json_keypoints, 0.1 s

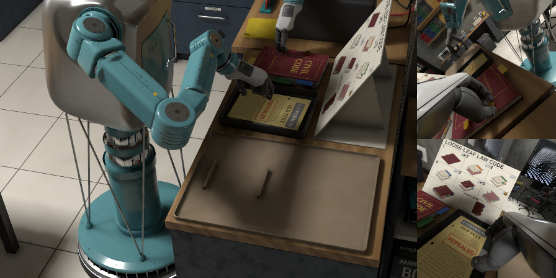R 436 -21 103, 2 33 -94, 100 -6 0, 37, tips 15 11 124, 15 82 126, 6 43 74. L 435 331 47, -1 0 -100, 1 100 0, 10, tips 17 -35 124, 24 -60 125, 6 -59 124. Base. Camera 806 -1446 1143, -27 73 -63, 95 30 -5
{"right": {"points": [433.2, -60.0, 216.6, 407.7, -19.1, 103.1, 464.2, -22.4, 103.3], "thumb": [15.4, 11.1, 124.4], "index": [15.4, 82.1, 125.6], "middle": [6.4, 43.5, 74.1]}, "left": {"points": [435.3, 330.6, 166.6, 434.8, 345.5, 46.6, 434.5, 315.8, 46.6], "thumb": [17.3, -34.5, 123.6], "index": [23.5, -59.6, 124.8], "middle": [6.1, -58.8, 124.2]}, "base": [0.0, 0.0, 0.000]}

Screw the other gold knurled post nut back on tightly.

{"right": {"points": [433.4, -60.3, 216.4, 407.9, -19.3, 103.0, 464.3, -22.6, 103.2], "thumb": [15.9, 11.0, 124.4], "index": [15.5, 82.6, 125.9], "middle": [6.3, 43.6, 73.8]}, "left": {"points": [436.1, 329.8, 165.6, 439.2, 339.4, 45.6, 431.8, 320.8, 45.6], "thumb": [16.4, -45.8, 120.0], "index": [22.7, -54.8, 123.3], "middle": [6.1, -54.6, 122.5]}, "base": [-0.1, 0.1, 0.000]}
